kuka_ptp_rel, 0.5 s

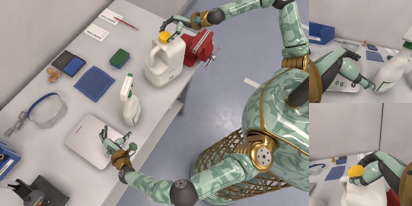R joints 136 32 37 98 61 18 -39, 545 -91 268, 34 71 -62, 90 -43 -1, 40, tips 15 11 105, 18 64 105, 4 63 104. L joints 112 62 27 72 41 -31 -52, 509 306 132, 29 -80 -53, -94 -34 0, 81, tips 13 9 104, 18 -87 105, 3 -88 105. Torso joints 773. Camera 218 461 969, 26 -36 -90, -83 -55 -2

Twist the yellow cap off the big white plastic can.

R: PTP_REL {A1 0.63, A2 -16.48, A3 -28.14, A4 -18.54, A5 0.08, A6 -46.88, A7 5.93}
R: GRIP(25.0)
R: SET_thumb({thumb_x -1.5, thumb_y -0.6, thumb_z 0.0})
L: PTP_REL {A1 0.29, A2 0.23, A3 -0.01, A4 0.54, A5 -0.06, A6 0.37, A7 -0.23}
